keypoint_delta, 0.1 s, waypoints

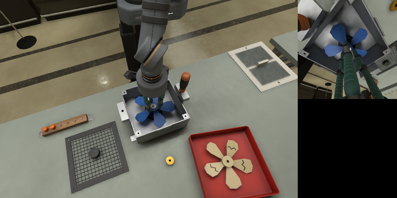R -7 615 327, 0 100 0, 33 0 -94, 36. Base. Camera 687, -4 86 50, 100 4 0

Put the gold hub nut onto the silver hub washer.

R501496499498500502498500502 B500500500
